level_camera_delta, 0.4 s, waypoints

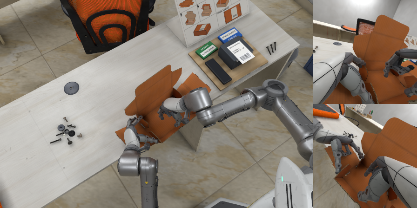R 42 1219 567, -3 98 -19, -83 8 55, 32, tips 13 17 134, 16 84 136, 7 47 80, -11 43 72. L -49 1237 537, 58 64 50, 63 3 -78, 104, tips 9 12 132, 29 -110 136, 7 -113 135, -11 -43 71. Base. Camera 1302, -1 88 47, 100 1 0

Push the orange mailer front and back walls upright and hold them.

R506521454500500500499t499501500i500500500m500500499r500500500 L500502500499500499500t500500500i497501500r500500500 B500500500
